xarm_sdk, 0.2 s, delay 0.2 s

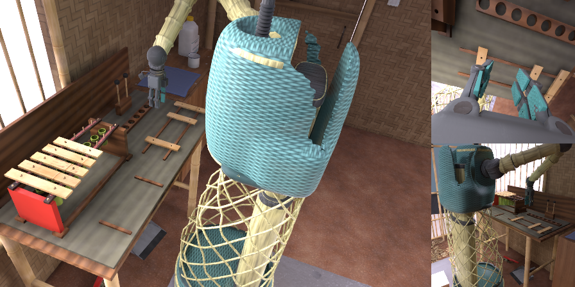R 507 -225 203, 0 1 -100, -6 -100 -1, 50. Base. Camera -58 1007 1084, 16 -75 -64, -95 -28 10
arm.set_servo_cartesian([506.6, -225.3, 203.5, -179.6, -0.1, -3.2])
arm.set_gripper_position(376)
base.move(0.0, 0.0, 0.0)

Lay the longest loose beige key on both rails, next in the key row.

arm.set_servo_cartesian([473.0, -337.7, 178.3, -180.1, 0.0, -3.2])
base.move(-0.1, 0.0, 0.0)
